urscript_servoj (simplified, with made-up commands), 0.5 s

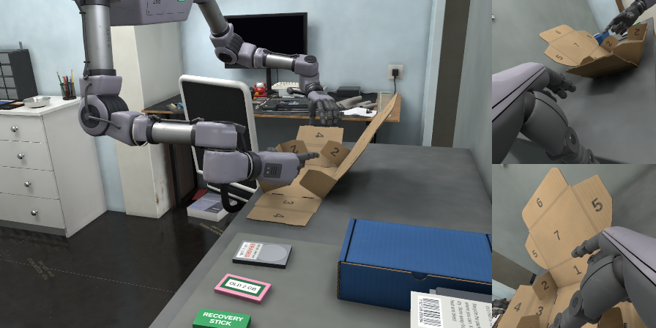R joints -4 11 93 86 -55 8, 454 -108 945, -4 98 -17, 99 2 -12, 70, tips 15 -12 123, 26 103 125, 5 44 74, -11 40 66, -27 38 59. L joints -6 41 86 106 -60 -75, 412 342 896, 15 -44 -88, -59 68 -44, 96, tips 15 12 123, 26 -106 124, 5 -106 125, -16 -106 122, -39 -99 105. Torso joints 666. Base. Camera 753 -1077 1297, -38 86 -34, 92 38 -5
right: servoj([-0.0647, 0.1866, 1.6302, 1.5028, -0.9590, 0.1394])
right: rq_move(69)
right: set_thumb([0.015, -0.012, 0.123])
right: set_index([0.026, 0.103, 0.125])
right: set_middle([0.005, 0.044, 0.074])
right: set_ring([-0.011, 0.040, 0.066])
right: set_little([-0.027, 0.038, 0.059])
left: servoj([-0.1080, 0.7150, 1.5066, 1.8534, -1.0394, -1.3089])
left: rq_move(0)
left: set_thumb([0.015, 0.012, 0.123])
left: set_index([0.026, -0.106, 0.124])
left: set_middle([0.005, -0.106, 0.125])
left: set_ring([-0.016, -0.106, 0.122])
left: set_little([-0.039, -0.099, 0.105])
set_torso([0.666])
set_base([0.000, 0.000, 0.0000])

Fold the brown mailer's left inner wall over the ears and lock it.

right: servoj([-0.0159, 0.2119, 1.4605, 1.6129, -0.9677, -0.0092])
right: rq_move(87)
right: set_thumb([0.015, -0.008, 0.124])
right: set_index([0.026, 0.098, 0.125])
right: set_middle([0.005, 0.043, 0.074])
right: set_little([-0.027, 0.037, 0.059])
left: servoj([-0.0375, 0.6773, 1.4498, 1.8356, -1.1631, -1.3918])
left: rq_move(82)
left: set_thumb([0.015, -0.010, 0.125])
left: set_index([0.024, -0.087, 0.126])
left: set_middle([0.005, -0.089, 0.125])
left: set_ring([-0.014, -0.089, 0.122])
left: set_little([-0.036, -0.084, 0.109])
set_base([0.000, 0.000, -0.0001])
